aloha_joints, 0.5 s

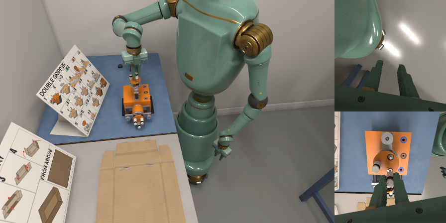R joints 72 33 -67 118 128 -137 55, 394 -124 1028, 0 0 -100, -97 26 0, 13. L joints -12 19 -35 50 18 -30 36, 74 282 483, 0 0 -100, 2 100 0, 30. Torso joints 377. Base. Camera 823 628 1638, -46 -53 -71, -78 62 3
[-0.216, 0.327, -0.608, 0.881, 0.316, -0.524, 0.629, 0.27, 1.251, 0.577, -1.166, 2.051, 2.241, -2.391, 0.963, 0.12, 0.377, 0.000, 0.000, 0.000]

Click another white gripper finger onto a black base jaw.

[-0.216, 0.327, -0.608, 0.881, 0.316, -0.524, 0.630, 0.27, 1.209, 0.576, -1.162, 2.049, 2.190, -2.381, 0.941, 0.00, 0.377, 0.000, 0.000, 0.000]
